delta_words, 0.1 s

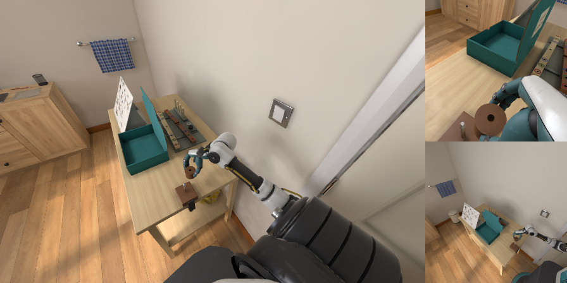R -93 566 423, -30 90 -30, -70 0 71, 38, tips 17 18 124, 25 72 126, 7 71 125, -10 43 56, -22 42 51. Base. Head -40 42. Camera 706, 0 68 74, 100 0 0

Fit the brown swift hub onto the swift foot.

R right 2 down 3 near 5 ccw 1 close 15t504541485i497478494m499482493r500500500l500500500 B500500500 E500500
